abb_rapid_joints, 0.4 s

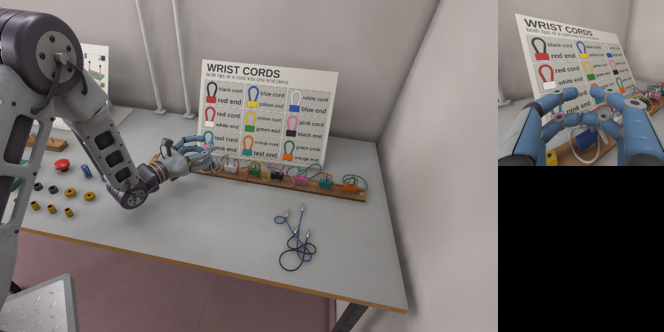R joints -47 43 129 29 -83 86, 829 377 92, 95 31 -1, 31 -95 1, 15, tips 19 -11 141, 18 20 144, -18 9 130, -18 -9 131. Torso joints 300. Camera 601 -259 622, 38 63 -67, 87 -49 3
MoveAbsJ [-47.2,43.1,129.4,29.5,-82.9,85.8], vmax, fine, tool0;
g_MoveTo 15.4;
Set_thumb [18.7,-10.9,140.8];
Set_index [18.4,20.5,143.9];
Set_middle [-18.4,8.7,130.3];
Set_ring [-18.4,-8.6,130.6];
Set_torso [299.5];

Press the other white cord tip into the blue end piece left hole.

MoveAbsJ [-47.4,45.9,128.6,29.8,-84.9,86.6], vmax, fine, tool0;
g_MoveTo 15.2;
Set_index [18.4,20.6,143.9];
Set_middle [-18.4,-21.2,105.1];
Set_ring [-18.4,21.4,105.2];
